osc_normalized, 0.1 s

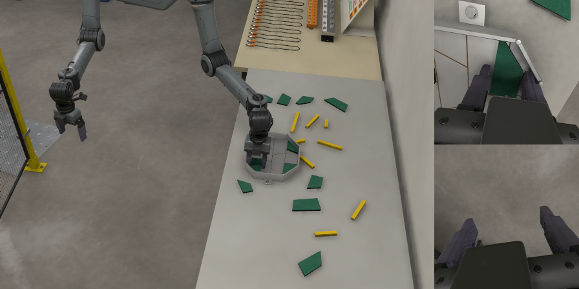R 491 -101 59, 0 0 -100, 0 -100 0, 94. L 302 614 25, 1 0 -100, 23 -97 0, 46. Base. Camera 1589 1041 1301, -68 -31 -66, -42 91 1

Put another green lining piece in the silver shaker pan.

[0.000, 0.000, 0.000, 0.000, 0.000, 0.000, -1.00, 0.000, -0.001, 0.030, 0.000, 0.000, 0.000, 0.01, 0.000, 0.000, 0.000]
